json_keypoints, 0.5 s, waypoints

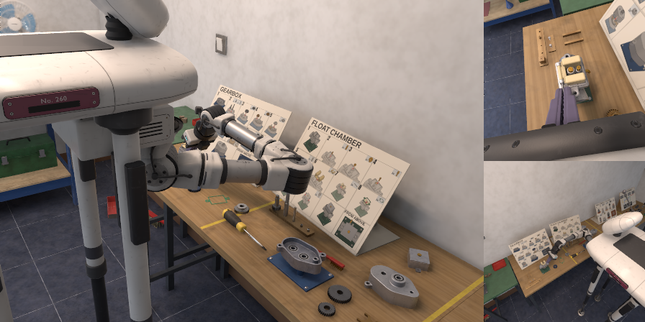R 549 362 125, 0 64 -77, 100 0 0, 2. Base. Camera -163 -848 753, 56 71 -43, 80 -60 6
{"arm": {"points": [549.1, 285.2, 217.3, 537.9, 362.1, 125.2, 559.6, 362.1, 125.1]}, "base": [0.0, 0.0, 0.000]}

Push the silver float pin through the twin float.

{"arm": {"points": [549.0, 285.1, 217.3, 530.3, 362.0, 125.2, 567.1, 362.0, 125.1]}}
